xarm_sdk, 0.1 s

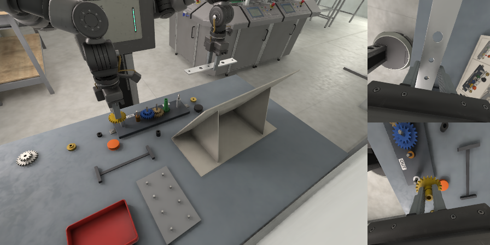R 510 -151 964, 0 0 -100, 100 -1 0, 17. L 427 327 998, 0 0 -100, 100 0 0, 39. Base. Camera 1010 -214 1401, -57 40 -71, 52 85 6
right.set_servo_cartesian([509.5, -150.8, 964.2, -179.8, -0.1, 89.7])
right.set_gripper_position(129)
left.set_servo_cartesian([427.3, 326.7, 997.6, 179.8, -0.1, 89.8])
left.set_gripper_position(304)
base.move(0.0, 0.0, 0.0)

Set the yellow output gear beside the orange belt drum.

right.set_servo_cartesian([526.6, -194.5, 941.5, -180.0, 0.0, 89.7])
right.set_gripper_position(60)
left.set_servo_cartesian([427.4, 327.1, 997.9, 179.9, -0.2, 89.9])
left.set_gripper_position(223)
base.move(0.2, 0.0, 0.0)
